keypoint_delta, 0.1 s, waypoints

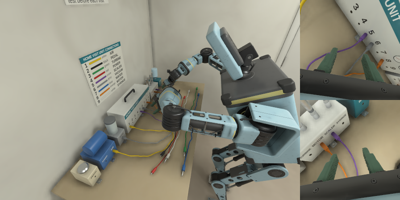R 94 631 1150, -35 77 54, 84 -1 54, 56. L -29 630 812, -60 78 20, -20 -39 90, 56. Base. Camera 729, -5 56 83, 100 9 0

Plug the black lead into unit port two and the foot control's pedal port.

R512499498518501522530500499 L505496466485513448516499453 B500500500
